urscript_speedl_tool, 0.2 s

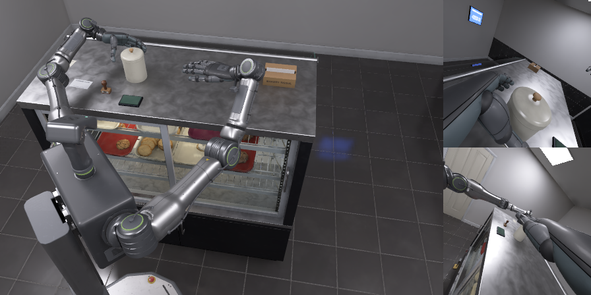R -67 1027 1259, -35 91 19, -81 -40 43, 35, tips 66 124 88, 32 171 115, 5 183 121, -21 172 116, -47 147 101. L -455 1104 1620, 51 50 -70, -81 0 -58, 114, tips 18 28 138, 25 -139 139, 5 -140 139, -15 -140 135, -33 -137 112. Camera 1218, 0 74 67, 100 1 0

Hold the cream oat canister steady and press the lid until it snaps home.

speedl(in_tool([0.000, 0.000, 0.000, 0.00, 0.00, 0.00]), a=5) # right
rq_move(178) # right
set_thumb([0.000, 0.000, 0.000]) # right
set_index([0.000, 0.000, 0.000]) # right
set_middle([0.000, 0.000, 0.000]) # right
set_ring([0.000, 0.000, 0.000]) # right
set_little([0.000, 0.000, 0.000]) # right
speedl(in_tool([0.134, -0.001, -0.130, 0.00, 0.00, 0.00]), a=5) # left
rq_move(0) # left
set_thumb([0.000, 0.000, 0.000]) # left
set_index([0.000, 0.000, 0.000]) # left
set_middle([0.000, 0.000, 0.000]) # left
set_ring([0.000, 0.000, 0.000]) # left
set_little([0.000, 0.000, 0.000]) # left
